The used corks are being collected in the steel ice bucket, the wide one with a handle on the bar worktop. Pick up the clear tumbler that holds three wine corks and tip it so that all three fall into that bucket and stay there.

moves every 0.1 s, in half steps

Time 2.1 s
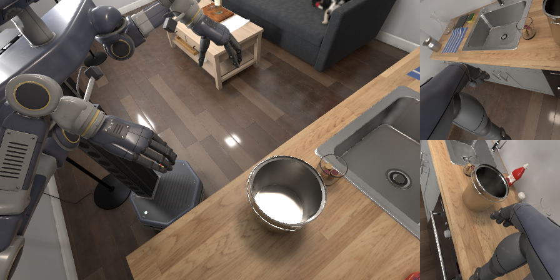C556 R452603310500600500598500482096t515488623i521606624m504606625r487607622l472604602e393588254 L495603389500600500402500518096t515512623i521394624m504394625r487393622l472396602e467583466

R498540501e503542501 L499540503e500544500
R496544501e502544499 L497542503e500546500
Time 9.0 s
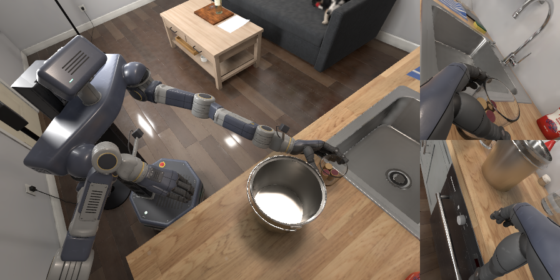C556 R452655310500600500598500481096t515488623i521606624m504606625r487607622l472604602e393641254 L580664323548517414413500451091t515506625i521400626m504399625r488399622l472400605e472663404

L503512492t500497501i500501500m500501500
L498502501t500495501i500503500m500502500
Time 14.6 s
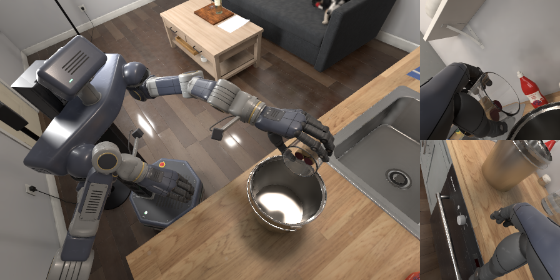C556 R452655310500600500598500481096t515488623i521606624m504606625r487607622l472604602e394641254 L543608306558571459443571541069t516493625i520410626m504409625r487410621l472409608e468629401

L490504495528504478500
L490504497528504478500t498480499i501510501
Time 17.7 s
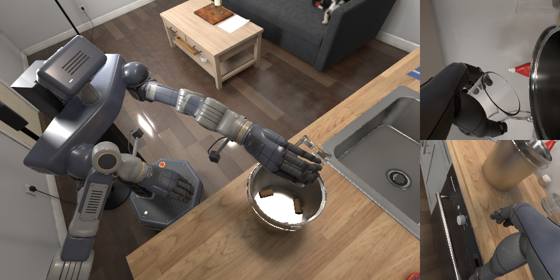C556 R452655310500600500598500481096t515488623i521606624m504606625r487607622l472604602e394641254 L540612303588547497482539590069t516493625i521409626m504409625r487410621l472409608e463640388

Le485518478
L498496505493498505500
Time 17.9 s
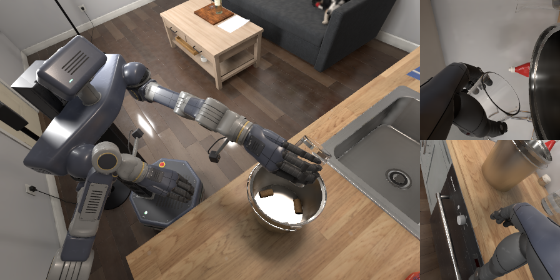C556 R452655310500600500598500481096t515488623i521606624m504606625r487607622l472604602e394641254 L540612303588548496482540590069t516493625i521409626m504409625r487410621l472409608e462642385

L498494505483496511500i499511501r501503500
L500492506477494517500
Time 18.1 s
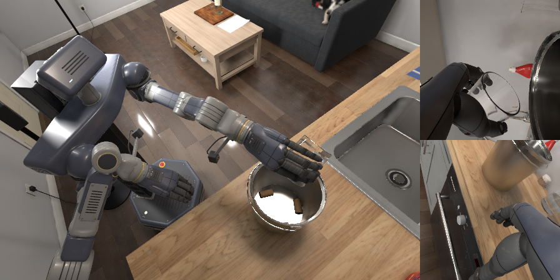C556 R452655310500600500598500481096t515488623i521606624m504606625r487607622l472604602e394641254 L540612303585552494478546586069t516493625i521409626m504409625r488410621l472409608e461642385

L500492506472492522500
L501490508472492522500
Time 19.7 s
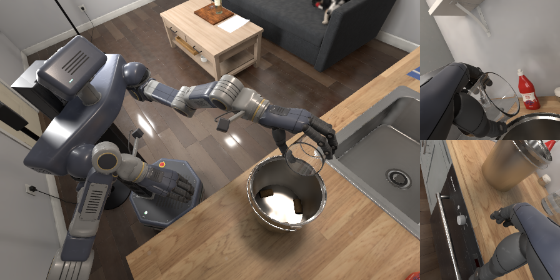C556 R452655310500600500598500481096t515488623i521606624m504606625r487607622l472604602e394641254 L544607307545572447425563521069t515493625i521410626m504409625r488410621l472409608e461637386

L522478530471490520500
L531474542471490520500
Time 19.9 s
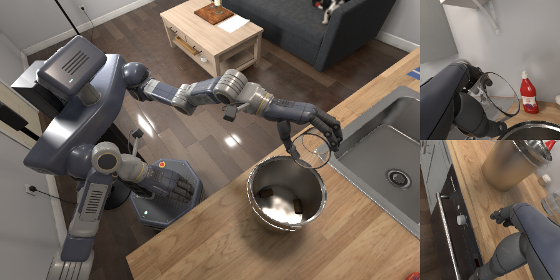C556 R452655310500600500598500481096t515488623i521606624m504606625r487607622l472604602e394641254 L547605310542569441420558511069t515493625i521410626m504409625r488410621l472409608e462635387

L538478548473488519500
L539486547472486517500
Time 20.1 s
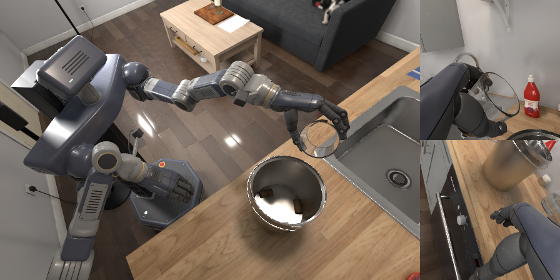C556 R452655310500600500598500481096t515488623i521606624m504606625r487607622l472604602e394641254 L552603315540565436415553501069t515493625i521410626m504409625r488410621l472409608e462633389

L539494545472486517500
L538506543470486518500
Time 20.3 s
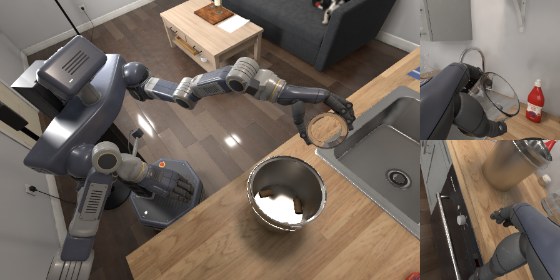C556 R452655310500600500598500482096t515488623i521606624m504606625r487607622l472604602e394641254 L556602319539560431412546491069t515493625i521410626m504409625r488410621l472409608e463632391

L537514541470486516500t502480499
L535526536472486515500
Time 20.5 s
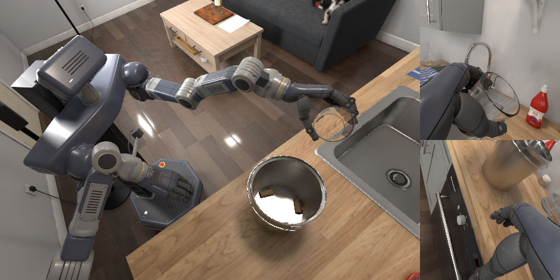C556 R452655310500600500598500481096t515488623i521606624m504606625r487607622l472604602e394641254 L561605323540555426410539481069t515493625i521410626m504409625r488410621l472409608e465634393

L534534532472486515500
L532544528470486516500
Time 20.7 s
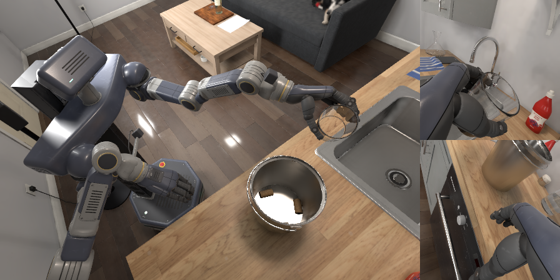C556 R452655310500600500598500481096t515488623i521606624m504606625r487607622l472604602e393641254 L565609326541548422409531472069t515493625i521410626m504409625r488410621l472409608e467638394

L530556523470486516500
L528566517470488516500
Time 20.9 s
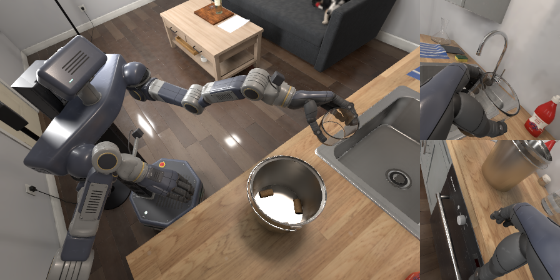C556 R452655310500600500598500481096t515488623i521606624m504606625r487607622l472604602e393641254 L569616327542542419409521464069t515493625i521410626m504409625r488410621l472409608e468644395

L527574513471488513500
L524584506471486513500
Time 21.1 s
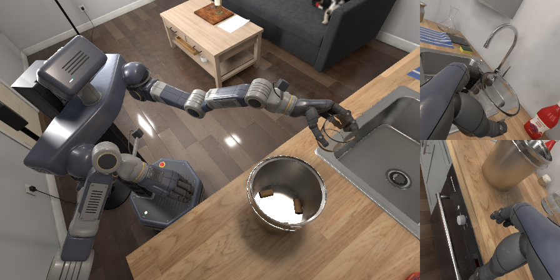C556 R452655310500600500598500481096t515488623i521606624m504606625r487607622l472604602e393641254 L572624328544534417410512458069t515493625i521410626m504409625r488410621l472409608e469651396

L522594500473486513500
L518600495478490510500
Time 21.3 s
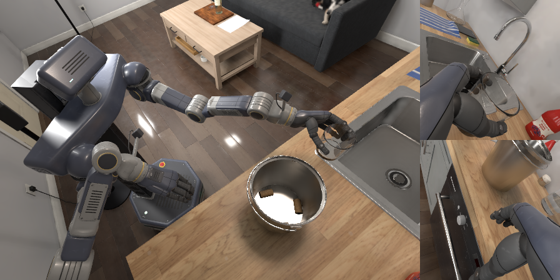C556 R452655310500600500598500481096t515488623i521606624m504606625r487607622l472604602e393641254 L575635328546528416412504453069t515493625i521410626m504409625r488410621l472409608e469658395

L516600492485494506500
L514596491
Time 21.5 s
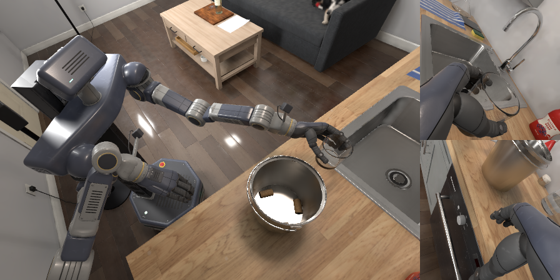C556 R452655310500600500598500481096t515488623i521606624m504606625r487607622l472604602e393641254 L577647326547525416413500451069t515493625i521410626m504409625r488410621l472409608e468664395

L509590490498500501500
L505572492
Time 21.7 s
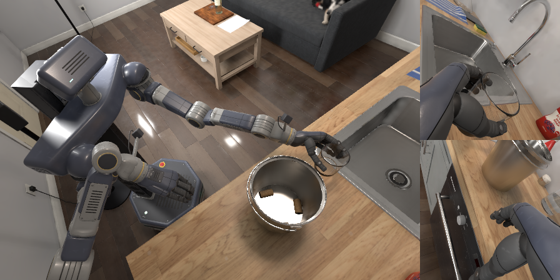C556 R452655310500600500598500481096t515488623i521606624m504606625r487607622l472604602e393641254 L578657325547525415413499451069t515493625i521410626m504409625r488409621l472409608e467667395

L502554495
L499536498
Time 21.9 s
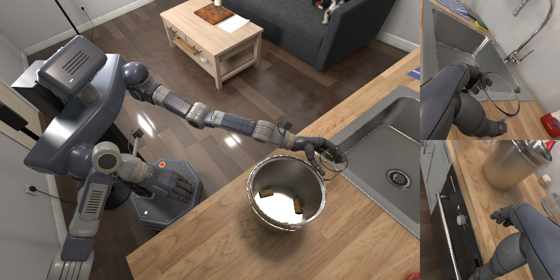C556 R452655310500600500598500481096t515488623i521606624m504606625r487607622l472604602e393641254 L579662324547525415413500451069t515493625i521410626m504409625r488409621l472409608e467669395

L497526499
L498512501
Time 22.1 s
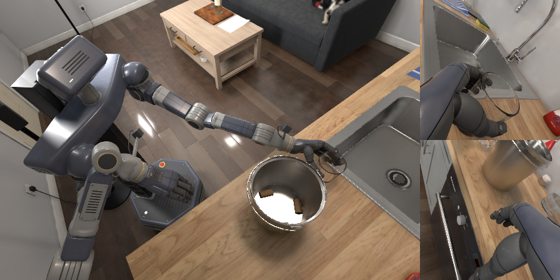C556 R452655310500600500598500481096t515488623i521606624m504606625r487607622l472604602e393641254 L579665324547525415413500451069t515493625i521410626m504409625r488409621l472409608e466669395

hold
hold
hold
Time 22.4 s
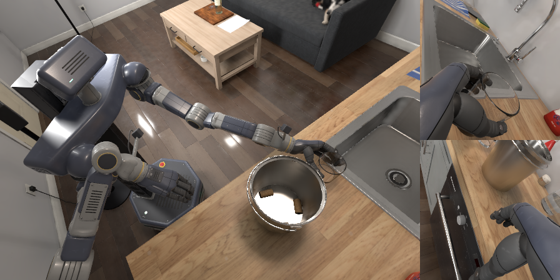C556 R452655310500600500598500481096t515488623i521606624m504606625r487607622l472604602e393641254 L579665324547525415413500451069t515493625i521410626m504409625r488409621l472409608e466669395

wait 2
L500496504
hold
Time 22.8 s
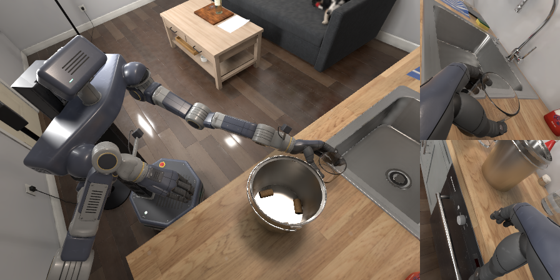C556 R452655310500600500598500481096t515488623i521606624m504606625r487607622l472604602e393641254 L579665324547525415413499451069t515493625i521410626m504409625r488409621l472409608e467669395

hold
hold
L497498503t501489500i500506501m500502500r500501500
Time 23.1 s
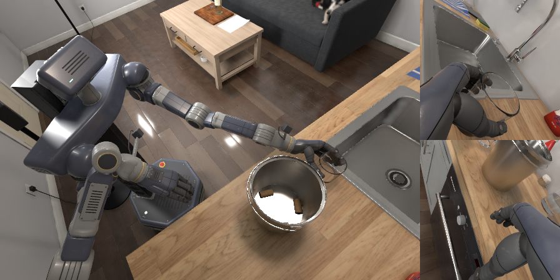C556 R452655310500600500598500481096t515488623i521606624m504606625r487607622l472604602e393641254 L579665324547525415413499451069t515493625i521410626m504409625r488409621l472409608e467669395

Lt500499500i500501500m500501500r500501500
Lt500501500i500499500m500499500r500499500l500499500
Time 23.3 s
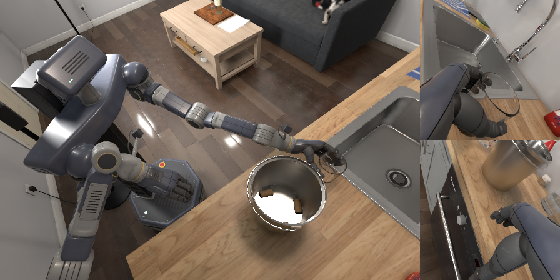C556 R452655310500600500598500481096t515488623i521606624m504606625r487607622l472604602e393641254 L579665324547525415413499451071t515495625i521409626m504408625r488409621l472409608e467668395

Lt500502500i500498500m500497500r500497500l501500500
Lt500503500i500496500m500496500r500495500l500497499
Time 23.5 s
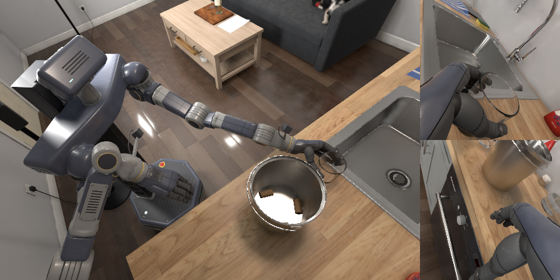C556 R452655310500600500598500481096t515488623i521606624m504606625r487607622l472604602e393641254 L579665324547525415413500451074t515496625i521407626m504407625r488407621l473408608e467668395

Lt500507500i500493500m500493500r500491500l500492496
Lt500508500l499491496
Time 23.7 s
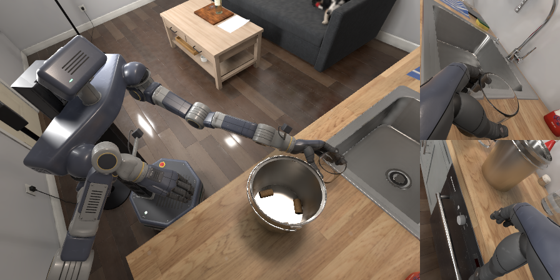C556 R452655310500600500598500481096t515488623i521606624m504606625r487607622l472604602e393641254 L579665324547525415413500451083t515500625i521402626m504402625r488402621l472403606e467668395

Lt500507499
Ll500499500
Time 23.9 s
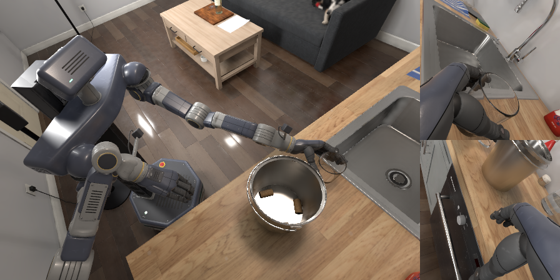C556 R452655310500600500598500481096t515488623i521606624m504606625r487607622l472604602e393641254 L579665324547525415413500451089t515504625i521401626m504401625r488400621l472399604e467668395

hold
L493496509t500507498i500494498m500493500r500495500l500496498
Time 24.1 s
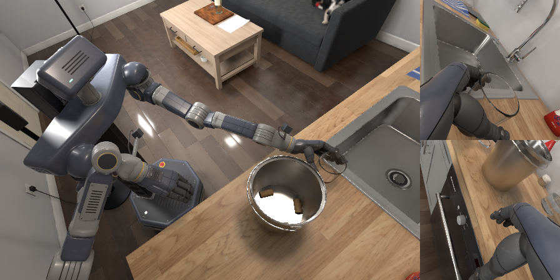C556 R452655310500600500598500481096t515488623i521606624m504606625r487607622l472604602e394641254 L579665324547525415413500451090t515505624i521401626m504400625r488399621l472400605e467668395

L485488523
L479480540r500495500
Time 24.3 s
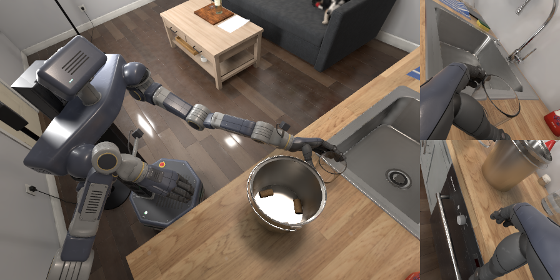C556 R452655310500600500598500481096t515488623i521606624m504606625r487607622l472604602e393641254 L578663327547525416413500451096t515510623i521396624m504394625r488395621l472396603e466672396

L471470554i500498500
L464460563
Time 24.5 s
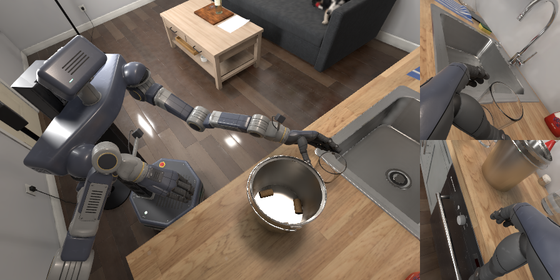C556 R452655310500600500598500482096t515488623i521606624m504606625r487607622l472604602e394641254 L574660333547525416413499451096t515511623i521394624m504394625r488393621l472396602e465679399

L461448566498500501500e499538537
L463438566t500501500e505522535
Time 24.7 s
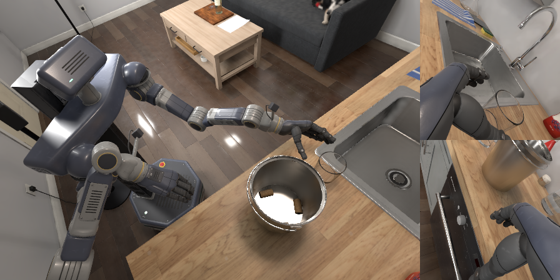C556 R452655310500600500598500482096t515488623i521606624m504606625r487607622l472604602e394641254 L570654340548525416413499451096t515512623i521394624m504394625r488393621l472396602e465684403

L466430562e508506527
L470432555e510496520
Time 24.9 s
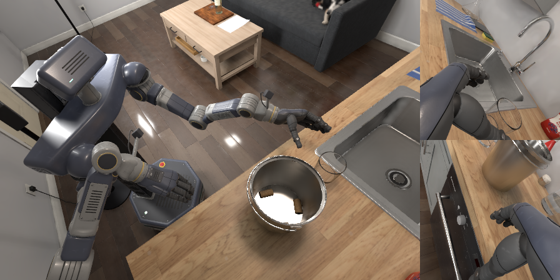C556 R452655310500600500598500482096t515488623i521606624m504606625r487607622l472604602e393641254 L566646347547525415413499451096t515513623i521394624m504394625r488393621l472396602e466685406

L474434544
L484452530
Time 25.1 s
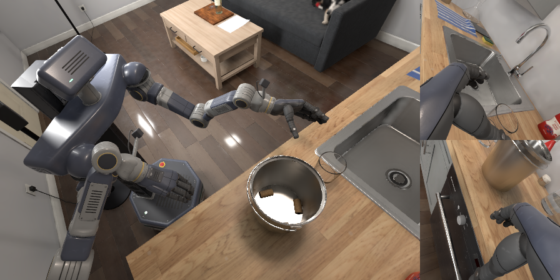C556 R452655310500600500598500481096t515488623i521606624m504606625r487607622l472604602e393641254 L564640351547525415413499451096t515513623i521394624m504394625r488393621l472396602e467684407

L493476516
hold
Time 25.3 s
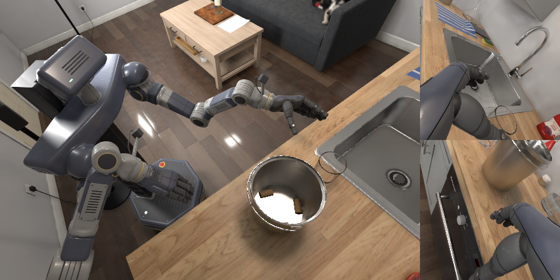C556 R452655310500600500598500481096t515488623i521606624m504606625r487607622l472604602e393641254 L564638352547525415413499451096t515513623i521394624m504394625r488393621l472396602e468683408

L499498503
hold
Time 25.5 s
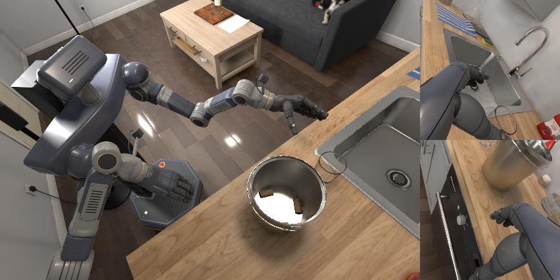C556 R452655310500600500598500481096t515488623i521606624m504606625r487607622l472604602e393641254 L564638352547525415413499451096t515513623i521394624m504394625r488393621l472396602e468683408

hold
hold
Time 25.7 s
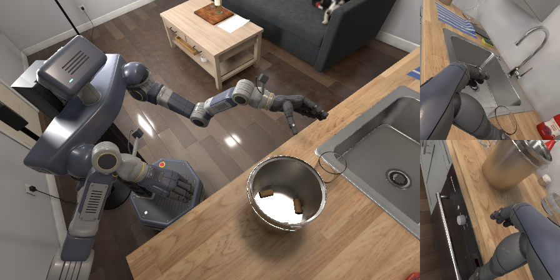C556 R452655310500600500598500481096t515488623i521606624m504606625r487607622l472604602e393641254 L564638352547525415413499451096t515513623i521394624m504394625r488393621l472396602e468683408

hold
hold
